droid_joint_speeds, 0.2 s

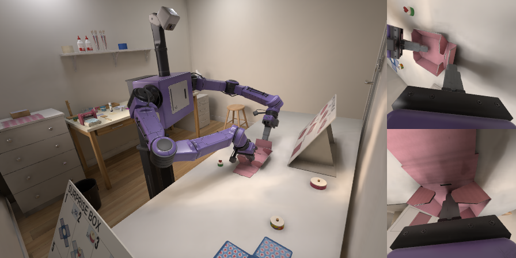R joints 51 37 108 99 -100 -63 -3, 523 -28 20, 26 50 -82, -95 27 -14, 0. L joints 74 38 93 71 -41 -84 34, 566 130 67, -14 -56 -82, 20 79 -57, 0. Torso joints 749. Camera 666 -903 552, -43 82 -37, 90 43 -9

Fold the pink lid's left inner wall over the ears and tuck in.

[0.00, 0.00, 0.00, 0.00, -0.01, 0.00, 0.00, 0.99, -0.07, -0.10, 0.02, 0.06, -0.15, 0.13, 0.09, 1.00, 0.002]
